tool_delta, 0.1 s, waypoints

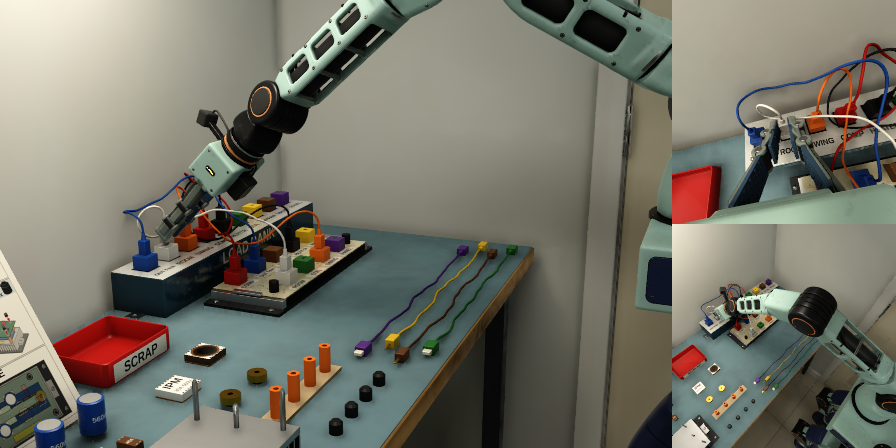R -266 359 1306, -64 70 30, 41 -1 91, 16. Base. Camera 479, 0 27 96, 100 1 0

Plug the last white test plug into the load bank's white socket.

R487499509500497500484 B501499500
